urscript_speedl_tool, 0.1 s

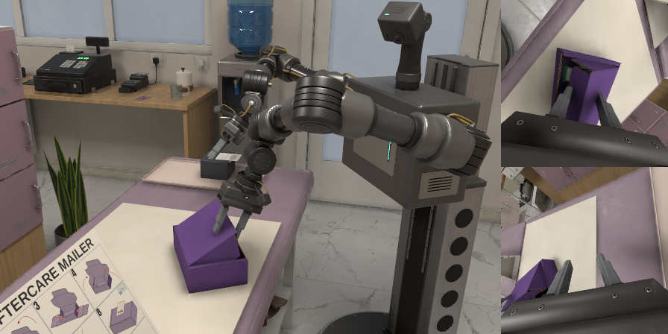R -118 549 1539, -61 73 -29, 1 38 92, 46. L -54 605 1132, -38 92 -11, -88 -40 -27, 46. Base. Camera 736, 0 36 93, 100 -1 0

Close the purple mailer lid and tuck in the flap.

speedl(in_tool([0.028, 0.146, -0.055, 0.00, 0.08, 0.69]), a=5) # right
rq_move(148) # right
speedl(in_tool([-0.001, -0.017, 0.032, -0.65, 0.02, 0.01]), a=5) # left
rq_move(167) # left
set_base([0.000, 0.000, 0.00])
